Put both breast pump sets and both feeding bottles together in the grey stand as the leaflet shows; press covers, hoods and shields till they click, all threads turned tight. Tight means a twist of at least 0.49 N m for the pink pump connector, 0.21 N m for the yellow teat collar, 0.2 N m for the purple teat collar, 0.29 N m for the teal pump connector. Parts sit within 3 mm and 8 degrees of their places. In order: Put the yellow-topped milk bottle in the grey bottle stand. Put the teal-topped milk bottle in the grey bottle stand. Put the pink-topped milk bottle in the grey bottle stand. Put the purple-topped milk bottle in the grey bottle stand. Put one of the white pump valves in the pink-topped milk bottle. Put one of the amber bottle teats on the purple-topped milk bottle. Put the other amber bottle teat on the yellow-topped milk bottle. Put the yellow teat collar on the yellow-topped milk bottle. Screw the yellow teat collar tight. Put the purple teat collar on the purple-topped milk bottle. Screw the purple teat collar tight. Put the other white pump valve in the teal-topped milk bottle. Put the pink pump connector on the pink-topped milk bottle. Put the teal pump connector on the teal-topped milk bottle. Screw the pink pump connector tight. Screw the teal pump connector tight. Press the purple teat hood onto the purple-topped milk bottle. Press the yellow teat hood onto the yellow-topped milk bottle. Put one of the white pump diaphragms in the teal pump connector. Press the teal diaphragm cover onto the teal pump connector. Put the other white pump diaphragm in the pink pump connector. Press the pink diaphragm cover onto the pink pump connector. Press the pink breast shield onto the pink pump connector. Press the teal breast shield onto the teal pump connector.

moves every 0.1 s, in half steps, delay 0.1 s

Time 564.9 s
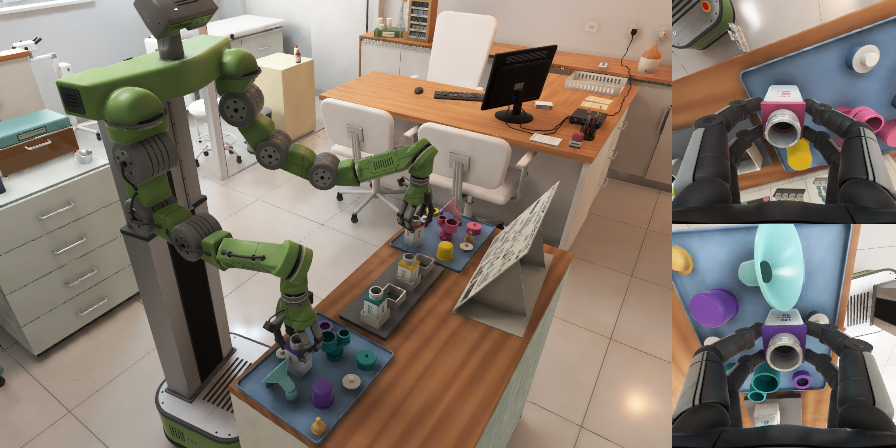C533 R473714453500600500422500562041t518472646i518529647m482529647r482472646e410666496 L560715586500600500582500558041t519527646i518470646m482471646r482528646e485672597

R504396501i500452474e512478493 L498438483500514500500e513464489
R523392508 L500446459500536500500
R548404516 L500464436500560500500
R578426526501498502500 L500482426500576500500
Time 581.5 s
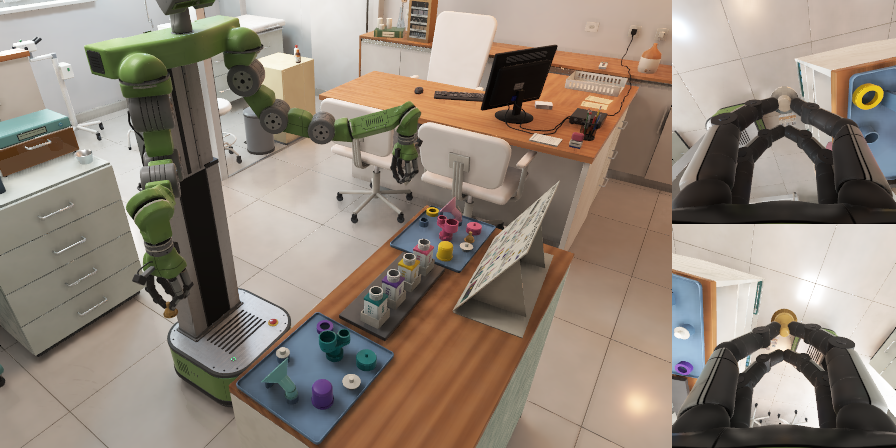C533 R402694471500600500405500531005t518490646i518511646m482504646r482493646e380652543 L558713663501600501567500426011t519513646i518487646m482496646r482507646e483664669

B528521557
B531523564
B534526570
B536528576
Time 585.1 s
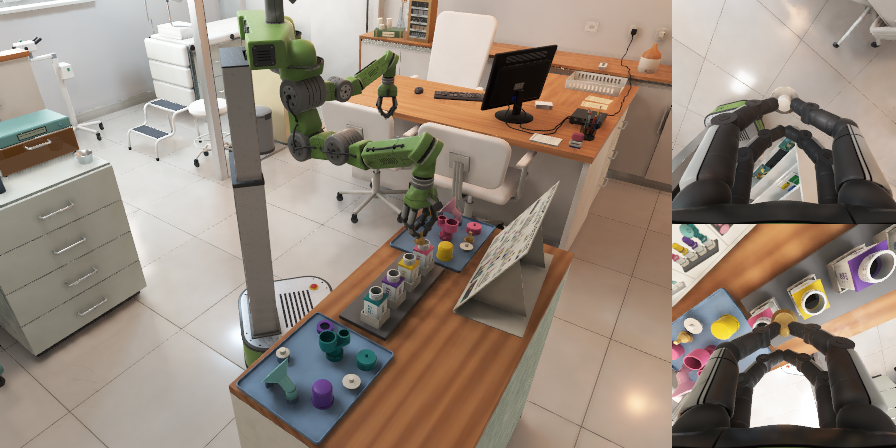C533 R552694541500600500411500455005t518490646i518511646m482504646r482493646e500651594 L553706814500600500600500498011t519513646i518487646m482496646r482507646e496660766

R421500412500504502500
R434500426
R453498449
R470498470
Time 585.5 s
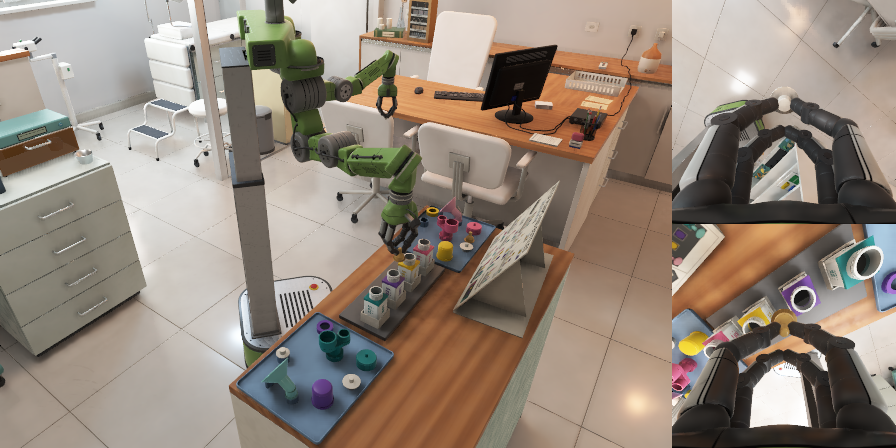C533 R536694522500600501410500457005t518490646i518511646m482504646r482493646e496649585 L553706814500600500600500498011t519513646i518487646m482496646r482507646e496660766

R484498488
hold
R498498501498500500500
hold
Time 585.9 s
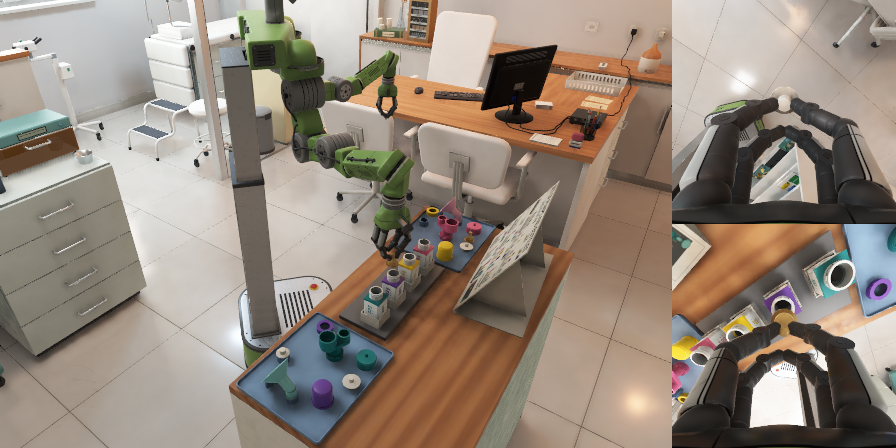C533 R532694518500600501410500457005t518490646i518511646m482504646r482493646e494648583 L554706814500600500600500498011t519513646i518487646m482496646r482507646e496660766

hold
hold
hold
R500498502
hold
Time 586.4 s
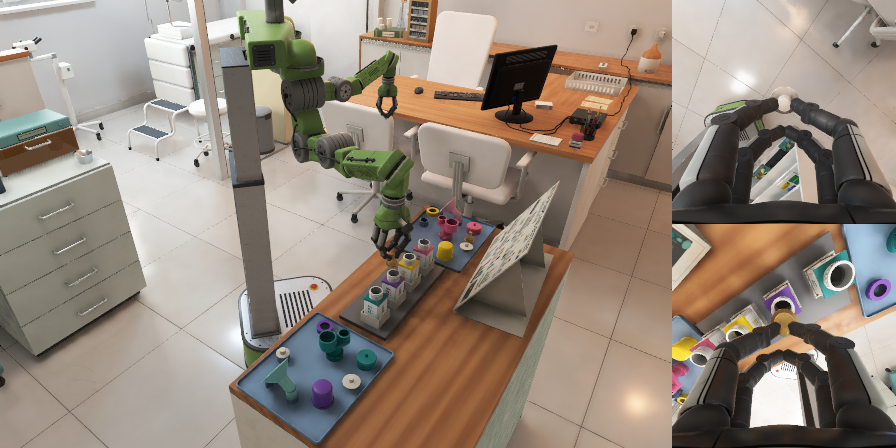C533 R532694518500600500410500457005t518490646i518511646m482504646r482493646e494648583 L553706814500600500600500498011t519513646i518487646m482496646r482507646e496660766

hold
R498498501
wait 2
R499500498
R499504496
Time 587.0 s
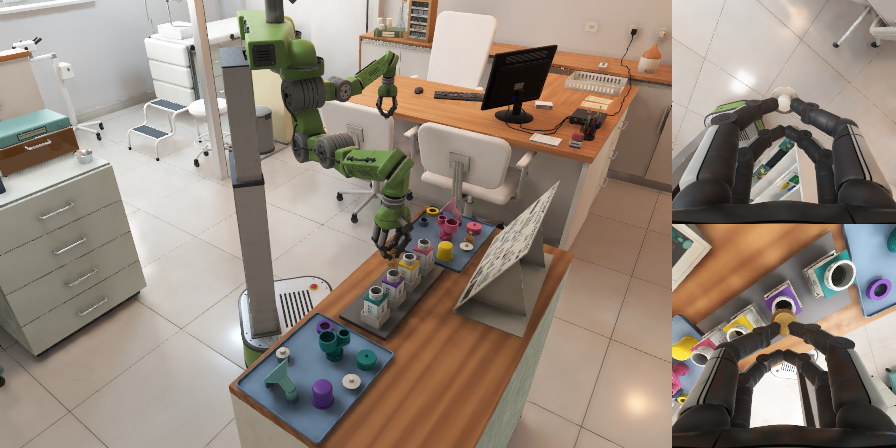C533 R532694518500600500410500457005t518490646i518511646m482504646r482493646e494648583 L553706814500600500600500498011t519513646i518487646m482496646r482507646e496660766

R501510494500502498500
R502514492
R500516494
R499516498
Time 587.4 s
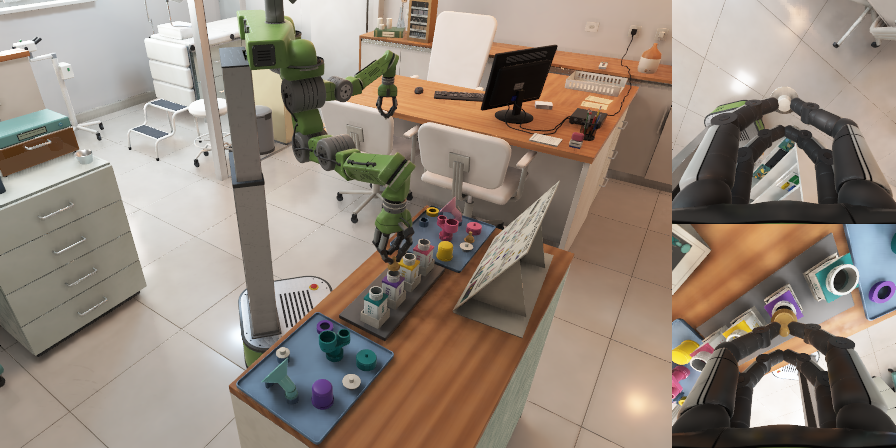C533 R533696517500600500409500458005t518490646i518511646m482504646r482493646e495649582 L554706814500600500600500498011t519513646i518487646m482496646r482507646e496660766

R500516500
R498512501
R498508501
R498506501
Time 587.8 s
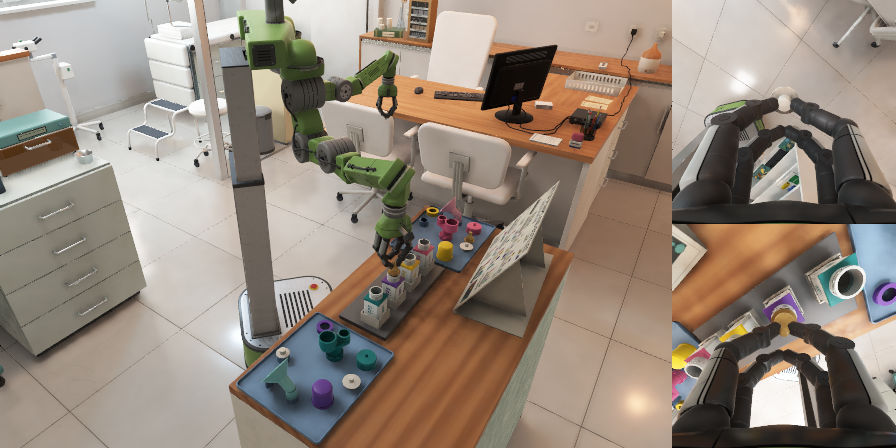C533 R533700516500600500409501458005t518490646i518511646m482504646r482493646e495651582 L554706814500600500600500498011t519513646i518487646m482496646r482507646e496660766

hold
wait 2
Rt500505498i500493497m500493497r500507497
Rt500499500i500499500m500499500r500501500
Ri500501500m500501500r500499500
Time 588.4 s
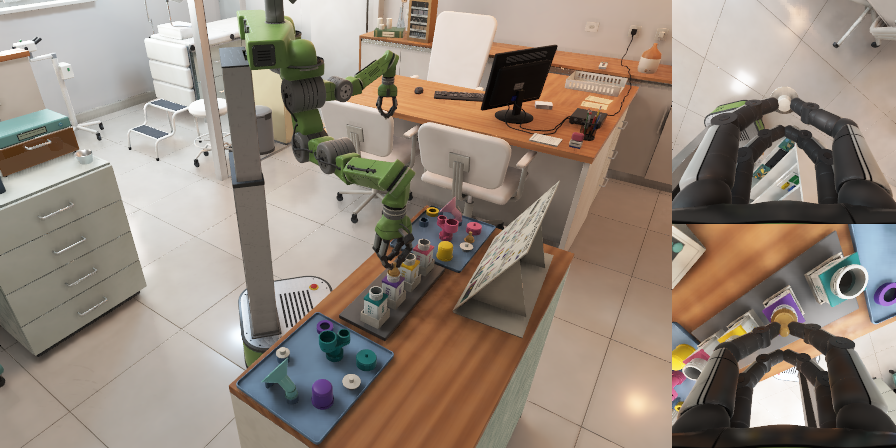C533 R533700517500600500409501458005t518490646i518512646m482505646r482493646e495652582 L554706814500600500600500498011t519513646i518487646m482496646r482507646e496660766

Rt500498500i500502500m500501500r500498500
Rt500498500i500502500m500502500r500498500
Rt500498500i500503500m500503500r500497500
Rt500492500i500508500m500512500r500490500
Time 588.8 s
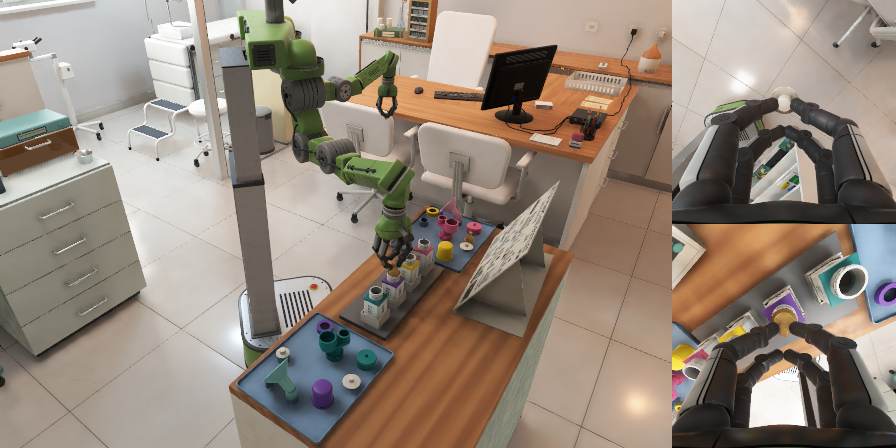C533 R533700517501600500409501458010t518488647i518514647m482507646r482491646e495652582 L554706814500600500600500498011t519513646i518487646m482496646r482507646e496660766

Rm500513500r500489500
Rt500494500i500505500
Rm500506500
hold
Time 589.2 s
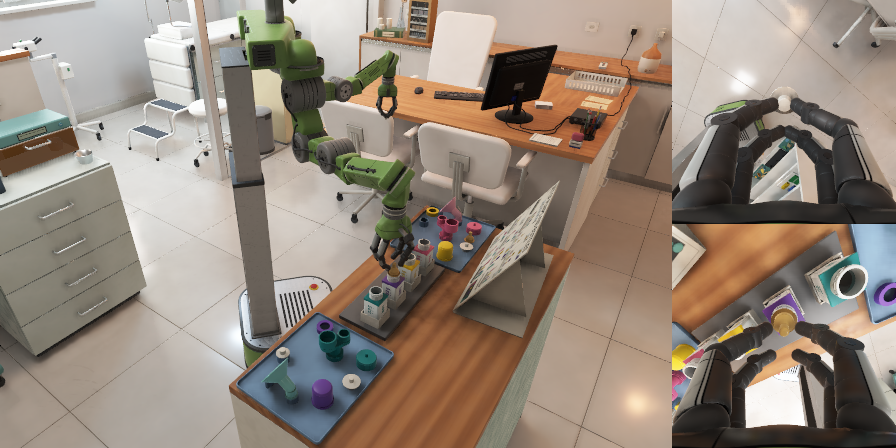C533 R533700517501600500409501458025t518480647i518521647m482518646r482481646e495652582 L554706814500600500600500498011t519513646i518487646m482496646r482507646e496660766

hold
R498490501
R498474501
R503458505500504500500
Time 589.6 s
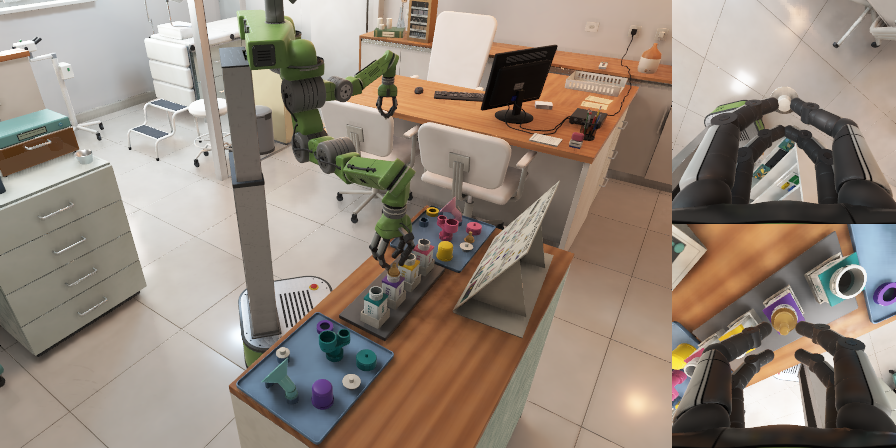C533 R533699517501600500409501458026t518479647i518521647m482520646r482480646e495652582 L554706814500600500600500498011t519513646i518487646m482496646r482507646e496660766

R511446513500508500500
R531456533500518500500
R556484555500532500500
R577512573500546500500
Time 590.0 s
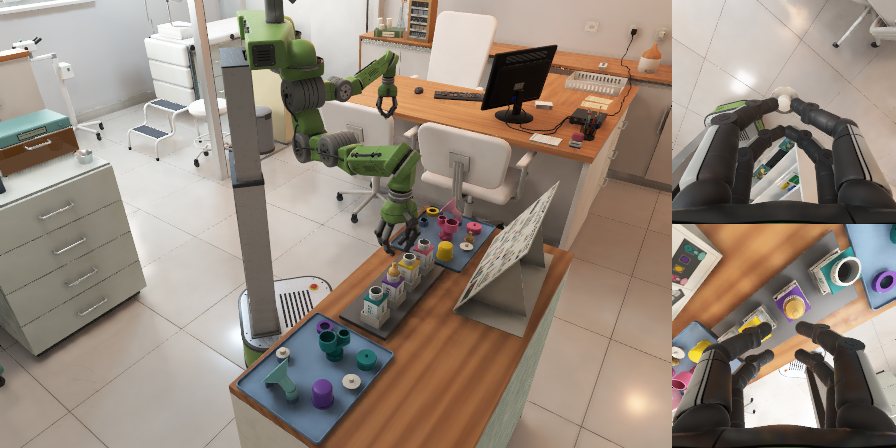C533 R538690521501600500406501467026t518479647i518521647m482520646r482480646e496647583 L553706814500600500600500498011t519513646i518487646m482496646r482507646e496660766

R586526583502558500500
R590528586502566500500 L498500501
R590530586500572500500e538530536
R590530586499576498500
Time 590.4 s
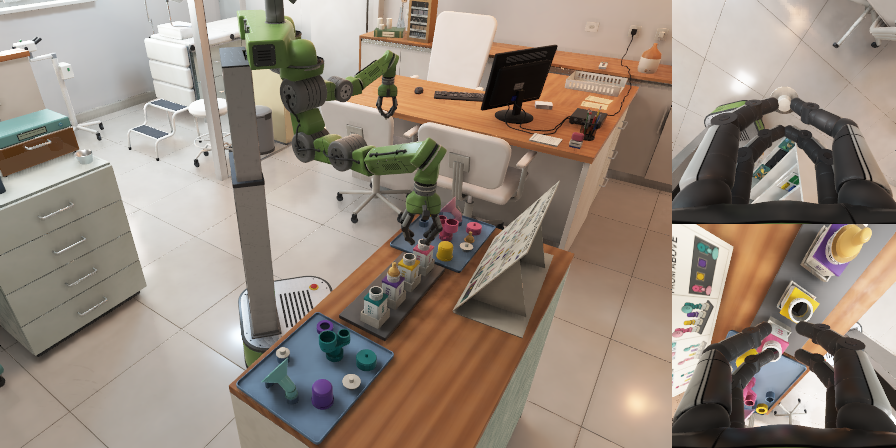C533 R557695539500600500401500511026t518479647i518521647m482521646r482480646e504653590 L554706815500600500600500498011t519513646i518487646m482496646r482507646e496660766

R590528586500580498500
R590528586500580498500
R592530587500580498500
R590530586500580498500
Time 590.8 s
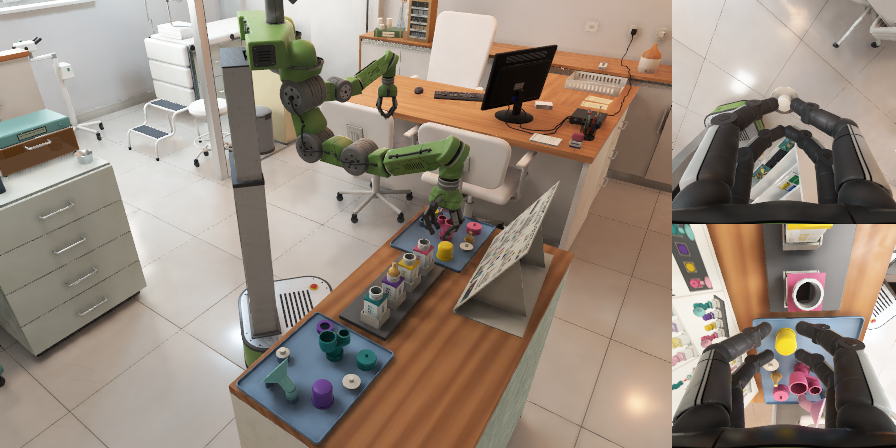C533 R577702557499600500423500563026t518479647i518521647m482521646r482479646e513660597 L553706815500600500600500498011t519513646i518487646m482496646r482507646e496660766

R590528586500578498500
R590528586500574498500
R590528586499568496500
R583528579499558496500
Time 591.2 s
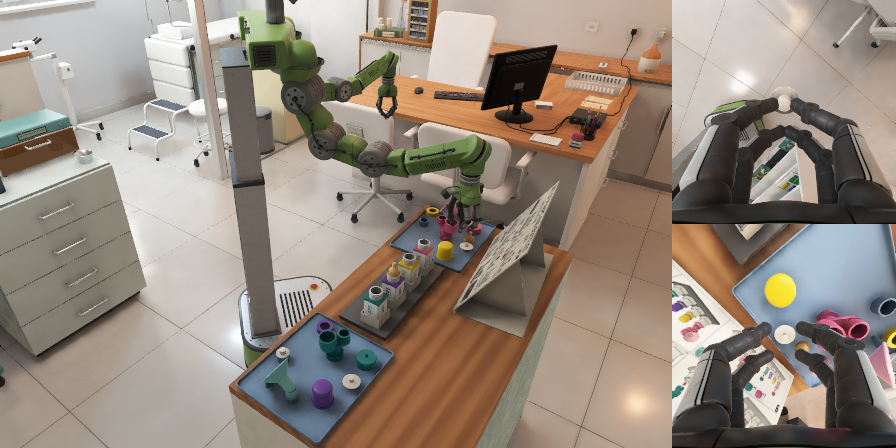C533 R597709576499600500468500595026t518479647i518521647m482521646r482479646e526665603 L554706815500600500600500498011t519513646i518487646m482496646r482507646e496660766

R572530567500546498500
R551530550500532498500
R530526530501518496500
R512516511501508496500
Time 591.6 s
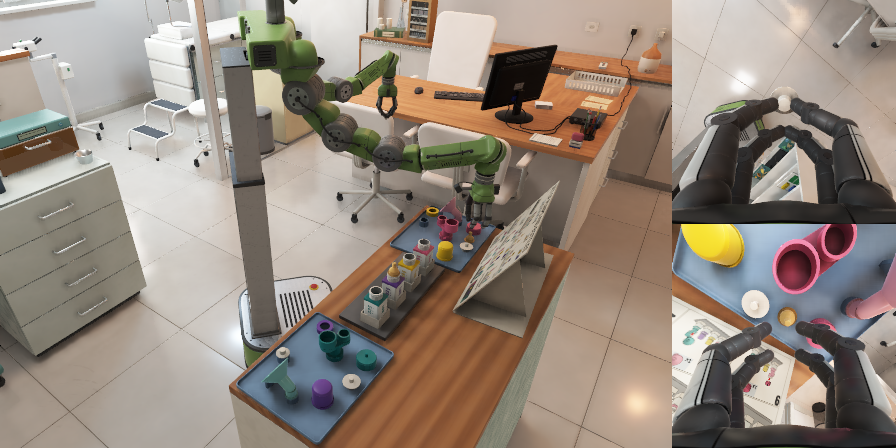C533 R611716590498600500498500600026t518479647i518521647m482521646r482480646e537662609 L554707815500600500600500498011t519513646i518487646m482496646r482507646e495660766

R502506500
hold
R496500499
hold
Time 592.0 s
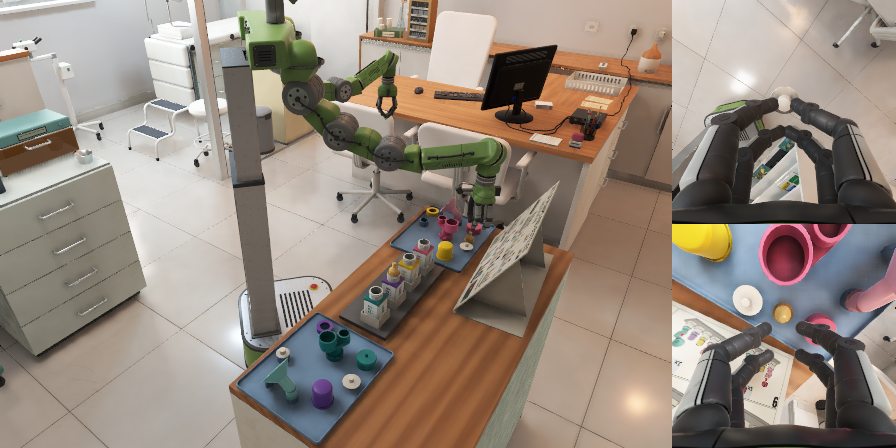C533 R612717590500600500500500600026t518479647i518521647m482521646r482479646e537662609 L553706815500600500600500498011t519513646i518487646m482496646r482507646e495660766

R496502499
R497506497
R497514497500502498500
R497524497
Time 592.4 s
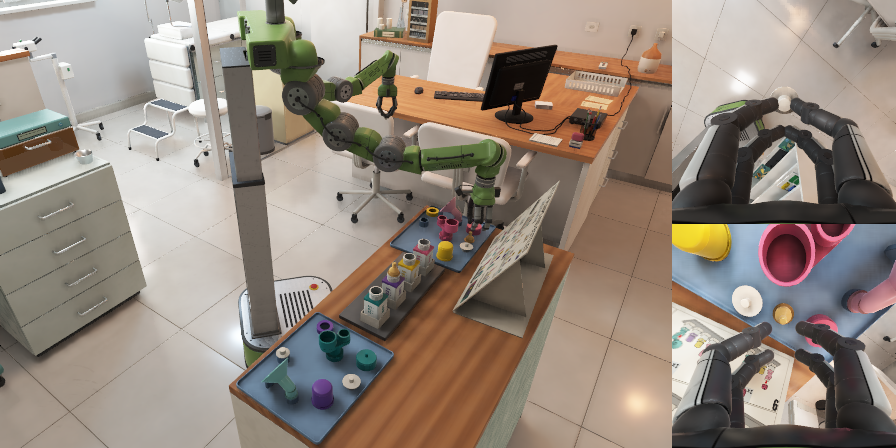C533 R612719590500600500500500600026t518479647i518521647m482521646r482479646e537663609 L553706815500600500600500498011t519513646i518487646m482496646r482507646e496660766

R496530499
R498530500
R498528500
R498520501
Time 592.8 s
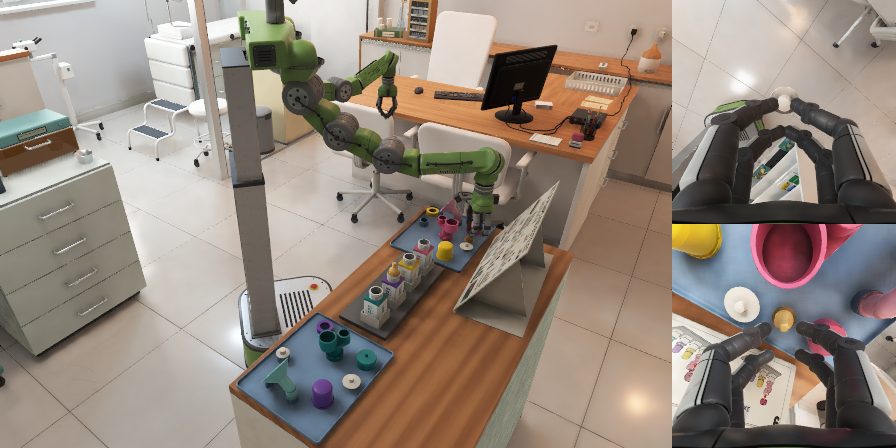C533 R612725590500600500501500600026t518479647i518521647m482521646r482479646e537665609 L553706815500600500600500498011t519513646i518487646m482496646r482507646e495660766

R496512501
hold
hold
hold
hold
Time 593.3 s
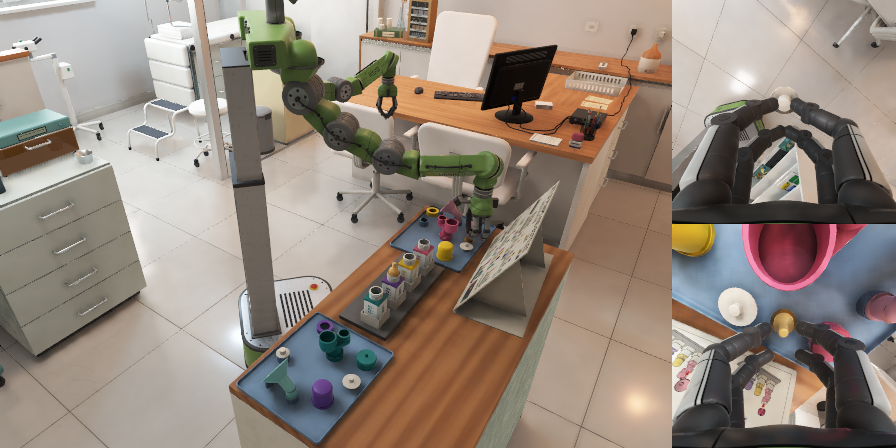C533 R612728590501600500501500600026t518479647i518521647m482521646r482479646e536665609 L553706815500600500600500498011t519513646i518487646m482496646r482507646e495660766

hold
R496498499
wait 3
Rt500505500i500495500m500496500r500504500 Li501514495
hold
Rt500505500i500495500m500496500r500504500
Rt500505500i500495500m500496500r500504500
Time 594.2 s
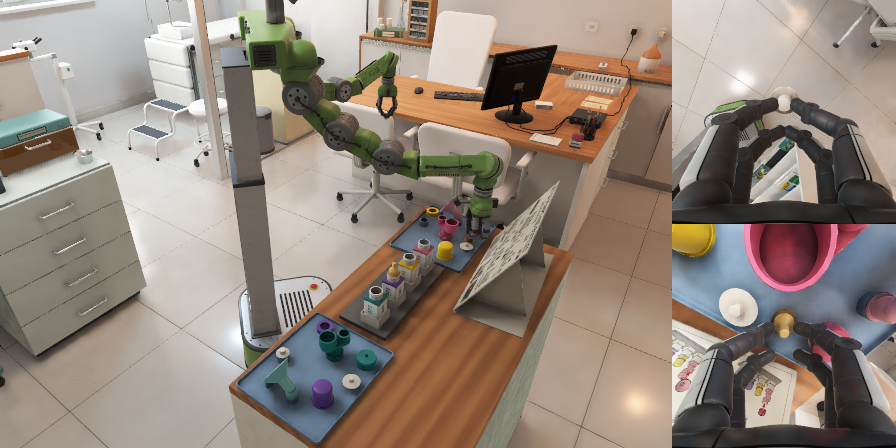C533 R612728590501600500501500600018t518484647i518517647m482518646r482482646e536666609 L553706815500600500600500498011t519513646i518487646m482496646r482507646e495660766

Rt500505500i500495500m500496500r500504500
Rt500505500i500495500m500496500r500504500
Rt500505500i500495500m500496500r500504500
Rt500500499i500499499m500496500r500504500
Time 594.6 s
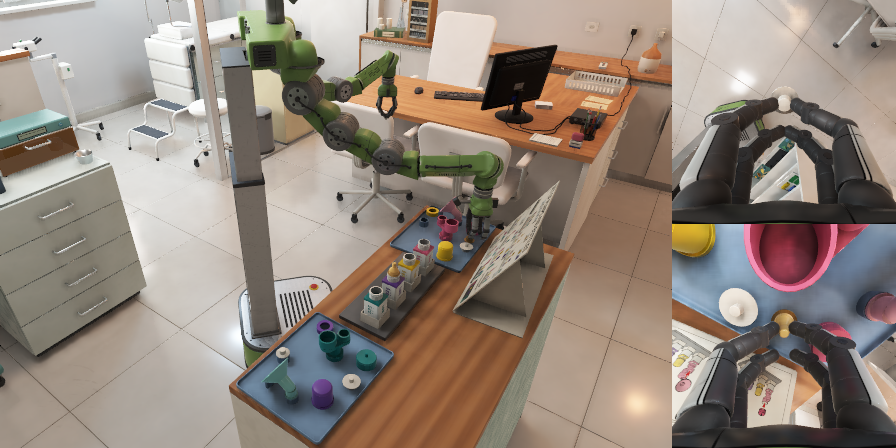C533 R612728590501600500501500600008t518489647i518513647m482513646r482487646e536666609 L553706815500600500600500498011t519513646i518487647m482496646r482507646e495660766

Rt500500499m500496500r500504500
Ri500500499m500496500r500505500
Rm500496500r500505500
Rm500496500r500505500
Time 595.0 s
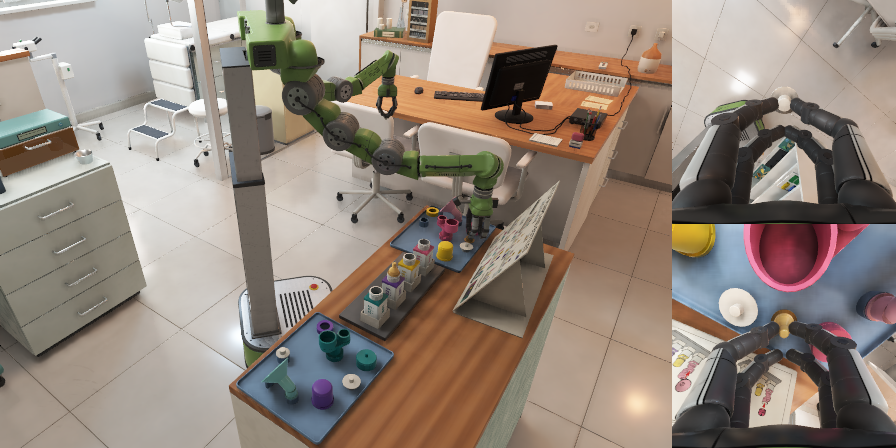C533 R612728590501600500501500600009t518488646i518513647m482509646r482491647e536666609 L553706815500600500600500498011t519513646i518487647m482496646r482507646e496660766

Rm500498500r500502500
Rt500504499i500494498m500495498r500505498
Rt500507497i500489496m500490495r500510495
Rt500504498i500493497m500494497r500505497
R496488499t500505498i500493497m500494497r500506497
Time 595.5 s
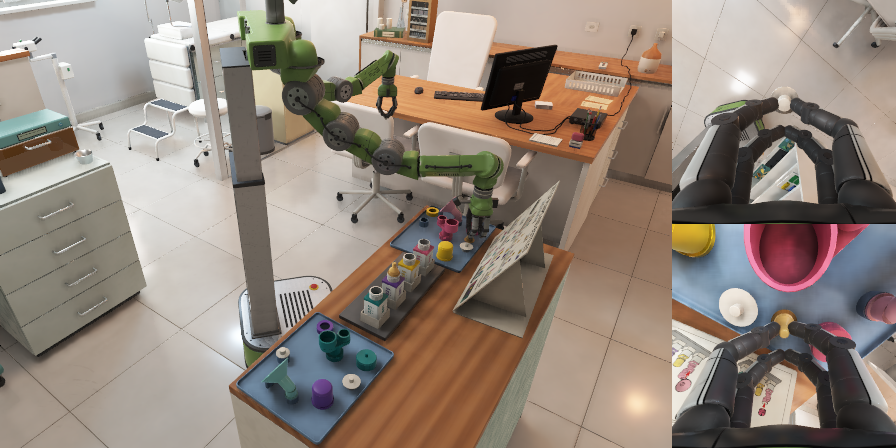C533 R612728590501600500501500600006t518489646i518512646m482506646r482494646e536666609 L553706815500600500600500498011t519513646i518487647m482496646r482507646e495660766

R495474497
R483454485500504500500
R465434467500508500500m500494497r500507497
R447422448500514500500t500506498i500492497m500493497r500508497
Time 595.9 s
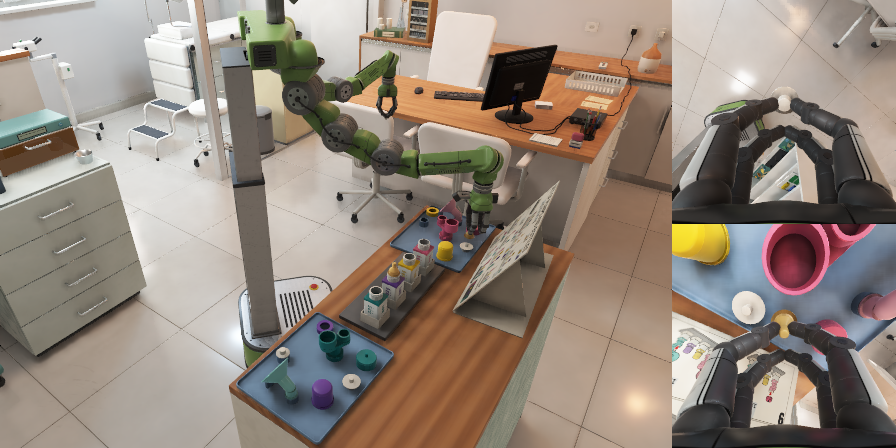C533 R610721588501600500502500600006t518489646i518512646m482506646r482494646e535666609 L554707815500600500600500498011t519513646i518487647m482496646r482507646e495660766

R431422429500520502500t500507497i500490496m500491496r500509496
R421430419500524502500t500508497i500489496m500490496r500511495
R419440414501526502500t500508497i500487495m500488495r500512494
R419448414501528502500t500509496i500486494m500487494r500513493
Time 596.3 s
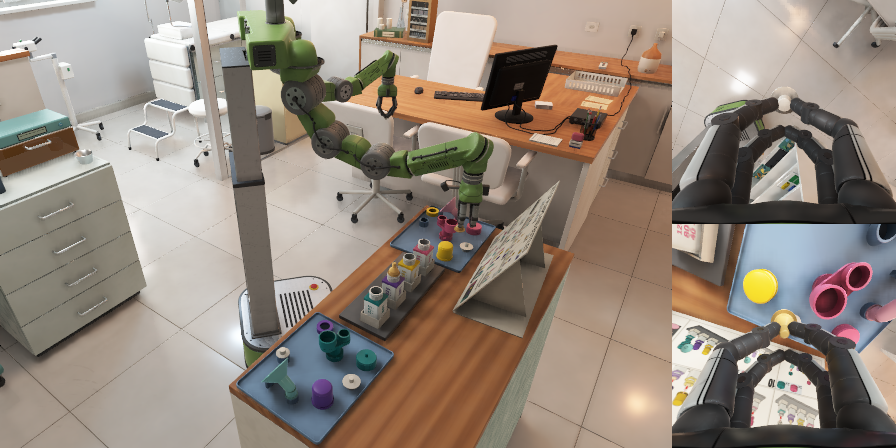C533 R596706573502600500517500599006t518490646i518512646m482506646r482495646e528667603 L553706815500600500600500498011t519513646i518487647m482496646r482507646e496660766

R415454411500530502500t500509496i500485494 Li501514494
R412460408500530502500
R410464407501528502500r500513494
R410472407501528502500
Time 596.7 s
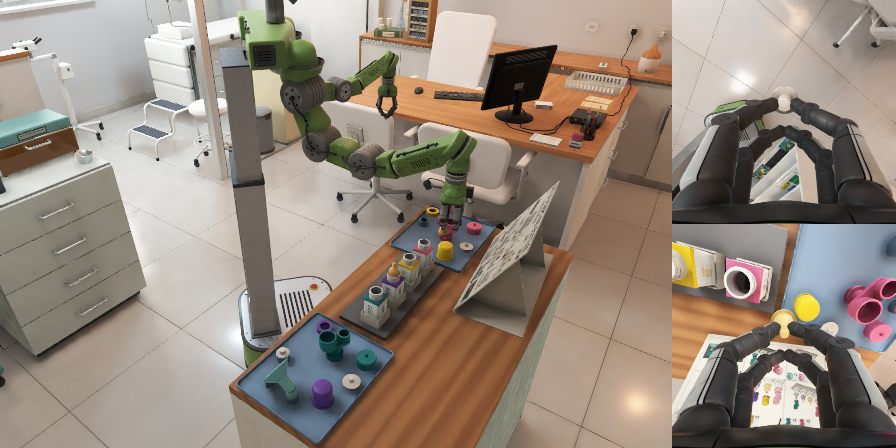C533 R578696554502600500537500593005t518490646i518511646m482506646r482495646e519663595 L553706815500600500600500498011t519513646i518487646m482496646r482507646e496660766

R410484405500526502500
R415494411500522502500
R424500423500518502500
R442500442500514502500
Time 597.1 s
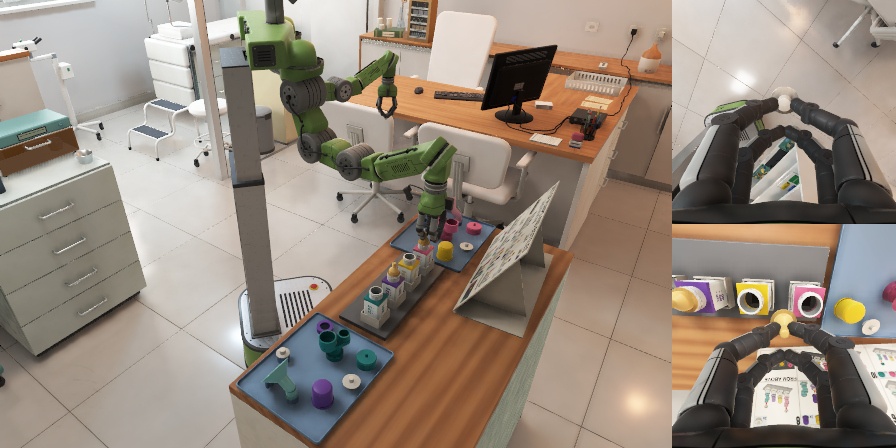C533 R560694534501600500553499585005t518490646i518511646m482506646r482495646e510659586 L553706815500600500600500498011t519513646i518487646m482496646r482507646e496660766

R460500461
R478500480498504500500
R491498494498502500500
hold
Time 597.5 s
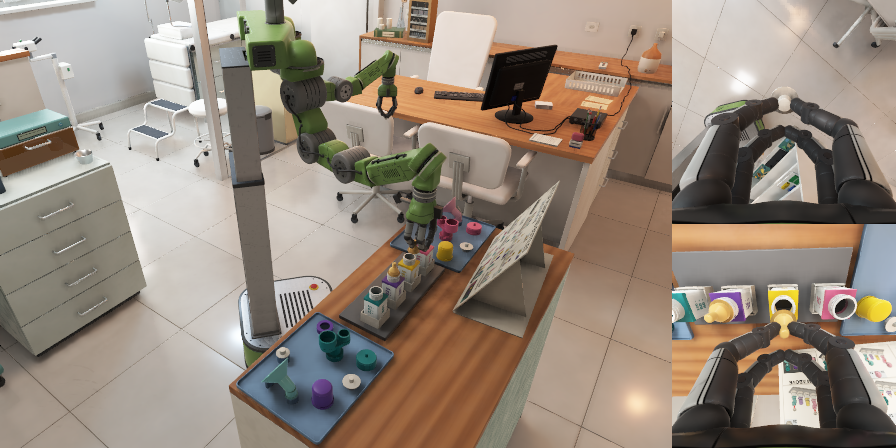C533 R553694527501600500558500582005t518490646i518511646m482506646r482495646e507659582 L553706814500600500600500498011t519513646i518487646m482496646r482507646e496660766

R498498501
hold
R496500501
R493502504502500500500
R490506506
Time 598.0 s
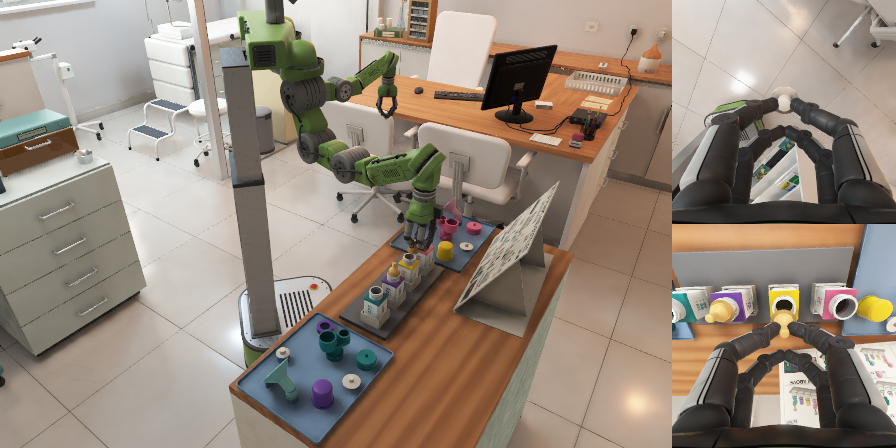C533 R553694527501600500558500582005t518490646i518511646m482506646r482495646e506660582 L553706815500600500600500498011t519513646i518487646m482496646r482507646e496660766

R490510508504500501500
R490514506e495504503
R493516504e495506503
R495516503e495508503
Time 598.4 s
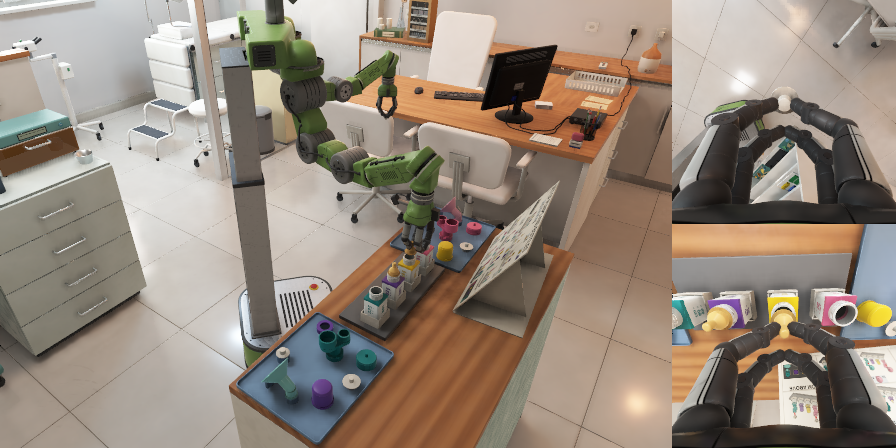C533 R552697528500600502558498582005t518490646i518511646m482506646r482495646e505660583 L553706815500600500600500498011t519513646i518487646m482496646r482507646e496660766

R495514503e498506501
R498510501e498502501
R498506500e500500500
R498504501e500498502 Le502500500
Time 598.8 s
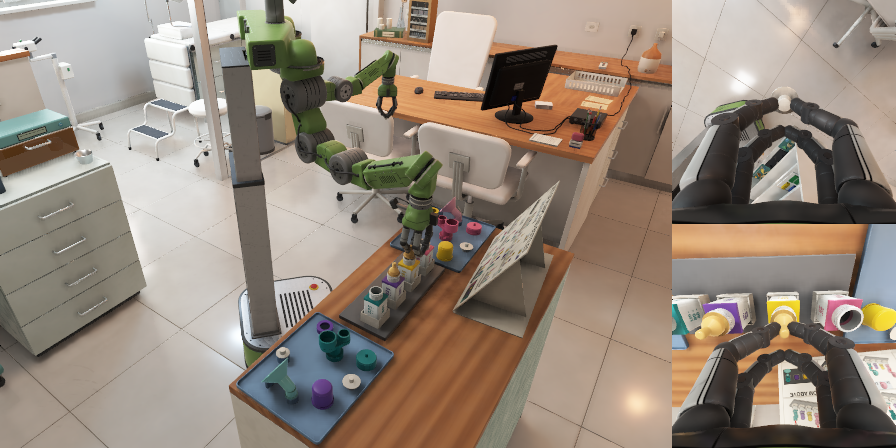C533 R551700528500600502558498582005t518490646i518511646m482506646r482495646e504661583 L553706815500600500600500498011t519513646i518487646m482496646r482507646e496660766

hold
hold
hold
Rt500505498i500493497m500493497r500507497
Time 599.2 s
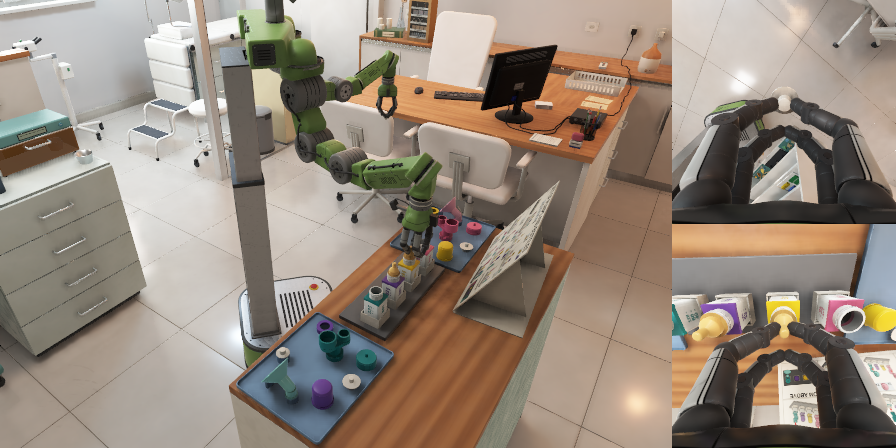C533 R551701529500600502558498582005t518490646i518511646m482506646r482495646e504661584 L553706815500600500600500498011t519513646i518487646m482496646r482507646e496660766

Rt500499500i500499500m500499500r500501500
Ri500501500m500501500r500499500 Li501514494
Rt500498500i500502500m500502500r500498500
Rt500498500i500502500m500502500
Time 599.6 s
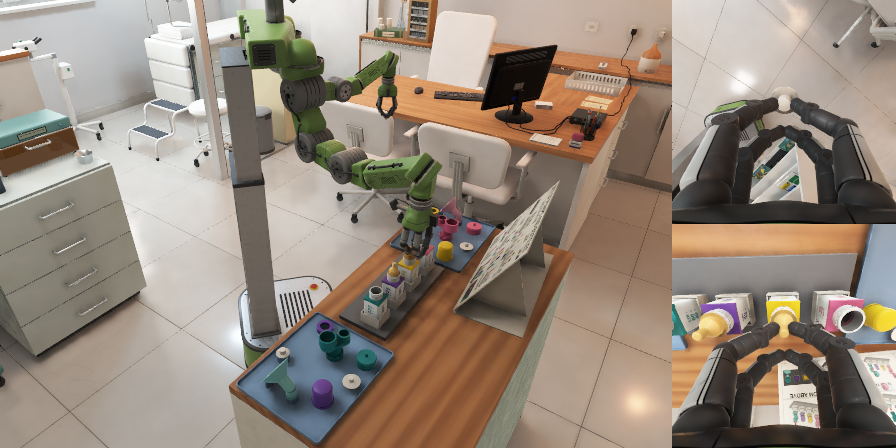C533 R551701529500600502558498582008t518488646i518512647m482507646r482494646e504661584 L553706815500600500600500498011t519513646i518487646m482496646r482507646e496660766

Rt500497500i500503500m500503500r500497500
Rt500492500i500508500m500511500r500488500
Rt500487500i500513500m500516500r500483500
Rt500486500i500514500m500518500r500481500 Li501514494
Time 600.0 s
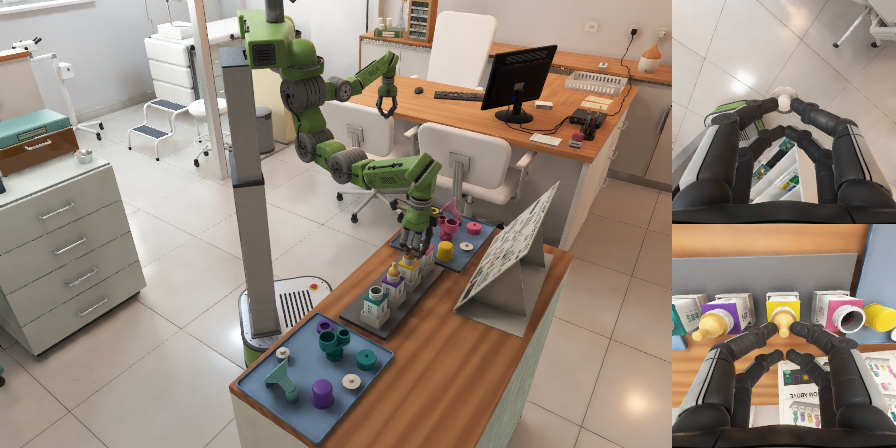C533 R551701529500600502558498582015t518485646i518516647m482511646r482490646e504661584 L553706815500600500600500498011t519513646i518487646m482496646r482507646e496660766

Rt500491500i500509500 Li501514494
Li501514494
Li501514494
R498488501 Li501514494
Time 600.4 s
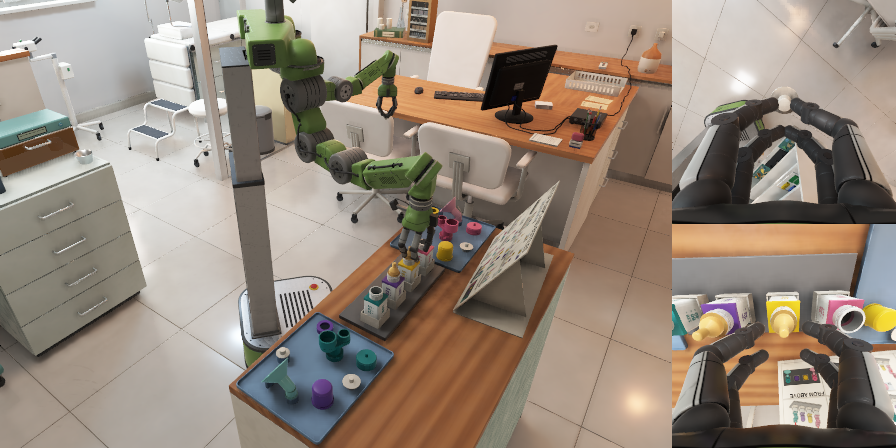C533 R551701528500600502558498582041t518471646i518528647m482528646r482472646e504661584 L553706815500600500600500498011t519513646i518487646m482496646r482507646e496660766

R498472501 Li501514494
R500456508 Li501514494
R506446524 Li501514494
R514458553 Li501514494
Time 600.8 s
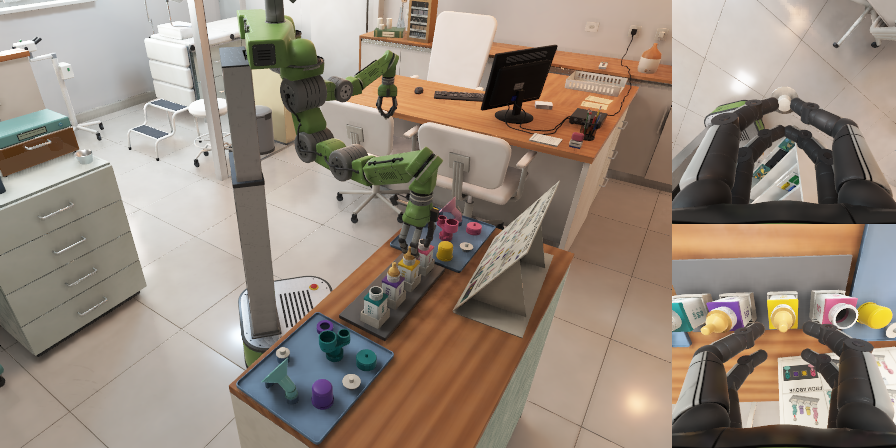C533 R551696529500600502558499582041t518471646i518529647m482529646r482471646e504658584 L553706815500600500600500498011t519513646i518487646m482496646r482507646e496660766

R524488586 Li501514494
R532514611 Li501514494
R537524625 Li501514494
R538528629 Li501514494
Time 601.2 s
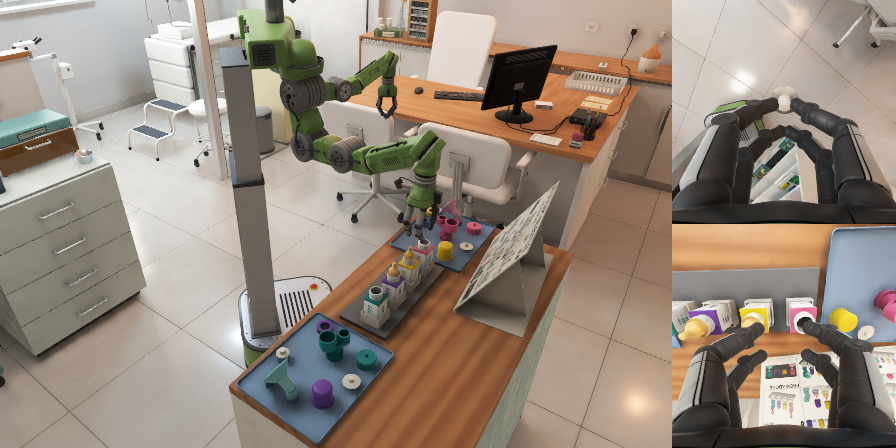C533 R557692545500600501558499582041t518471646i518529647m482529646r482471646e504657594 L553706815500600500600500498011t519513646i518487646m482496646r482507646e496660766

R538530629 Li501514494
R538532629500500500500 Li501514494
R538530629 Li501514494
R538530629 Li501514494
